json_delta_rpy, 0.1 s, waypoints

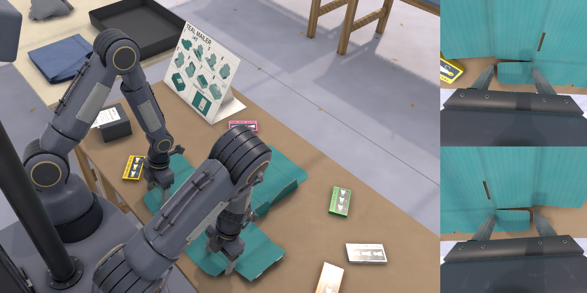R 335 -156 24, -20 4 -98, 0 -100 -4, 78. L 332 157 25, -19 -4 -98, 1 -100 4, 78. Base. Camera -48 -623 1098, 45 54 -71, 77 -64 0

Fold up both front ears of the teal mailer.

{"right": {"position": {"x": -0.3, "y": 17.4, "z": 24.1}, "rotation": {"roll": 15.4, "pitch": -0.2, "yaw": 0.1}}, "left": {"position": {"x": 0.0, "y": -17.5, "z": 24.1}, "rotation": {"roll": -15.4, "pitch": 0.2, "yaw": -0.1}}, "base": {"forward": 0.4, "left": -0.4, "turn_left": 0.0}}
